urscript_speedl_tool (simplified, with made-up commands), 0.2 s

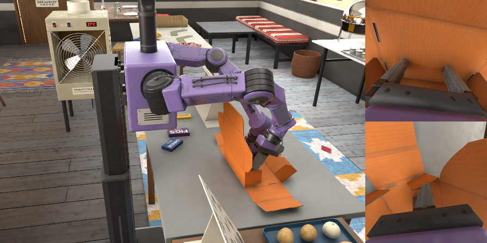R 297 745 1101, -41 91 -9, -89 -42 -19, 0. L 290 825 1225, -19 98 -4, 21 0 -98, 94. Base. Camera 842, 1 45 89, 100 -1 0

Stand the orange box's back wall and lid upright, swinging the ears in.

right: speedl(in_tool([0.000, 0.000, 0.000, 0.00, 0.00, 0.00]), a=5)
right: rq_move(255)
left: speedl(in_tool([0.000, 0.000, 0.000, 0.00, 0.00, 0.00]), a=5)
left: rq_move(0)
set_base([0.000, 0.000, 0.00])
